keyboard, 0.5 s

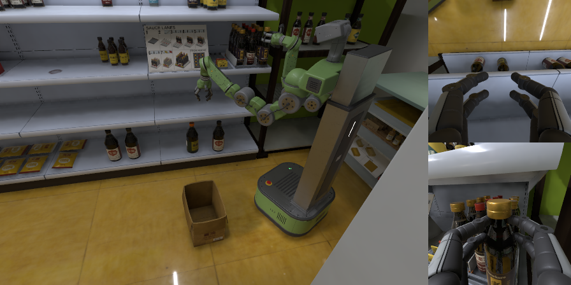R 373 358 1709, -49 1 87, 87 -1 49, 24, tips 18 -20 145, 18 20 145, -18 32 146, -18 -31 146. L -57 704 1436, -9 98 19, -98 -6 -18, 38, tips 19 27 146, 18 -28 147, -18 -28 146, -18 27 147. Base. Camera 1489, 2 60 80, 100 -3 0

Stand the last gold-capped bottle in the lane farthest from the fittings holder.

R> a10 f3 w50 x15
